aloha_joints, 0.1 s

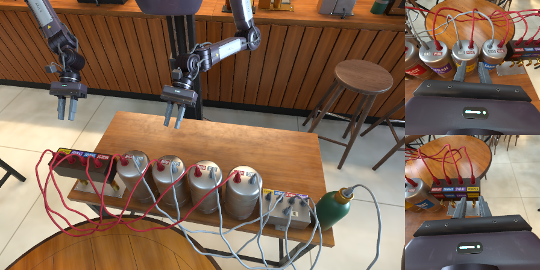R joints 63 81 -105 116 9 -36 88, 532 -329 280, 82 -1 -57, -1 -100 0, 28. L joints 4 20 -35 112 9 -52 21, 555 60 289, 79 -21 -58, -25 -97 0, 28. Torso joints 915. Base. Camera 1054 225 859, -62 -8 -78, -9 100 -3
[0.064, 0.358, -0.611, 1.949, 0.154, -0.915, 0.361, 0.26, 1.100, 1.407, -1.828, 2.031, 0.149, -0.630, 1.535, 0.26, 0.915, 0.000, 0.000, 0.000]

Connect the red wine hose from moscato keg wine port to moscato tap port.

done
